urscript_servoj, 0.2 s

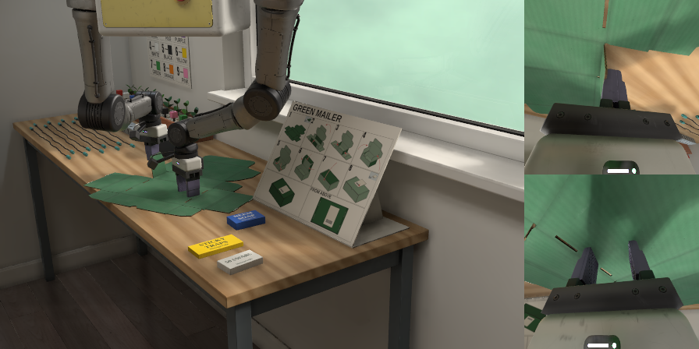R joints 24 -9 -85 58 24 -71 114, 277 138 795, 0 0 -100, 62 78 0, 50. L joints 3 6 7 84 5 -87 -18, 410 324 847, 0 1 -100, 18 98 1, 0. Torso joints 577. Base. Camera -1322 -676 1421, 89 32 -31, 33 -94 -3
servoj([0.4164, -0.1549, -1.4752, 1.0086, 0.4261, -1.2354, 1.9880]) # right
rq_move(119) # right
servoj([0.0474, 0.1099, 0.1186, 1.4669, 0.0943, -1.5238, -0.3107]) # left
rq_move(255) # left
set_torso([0.577])
set_base([0.000, 0.000, 0.0000])

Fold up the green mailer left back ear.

servoj([0.4113, -0.1653, -1.4768, 0.9666, 0.4252, -1.1991, 1.9759]) # right
servoj([0.0291, 0.0650, 0.0977, 1.4812, 0.0578, -1.5135, -0.2835]) # left
set_torso([0.576])
set_base([0.000, 0.000, 0.0004])
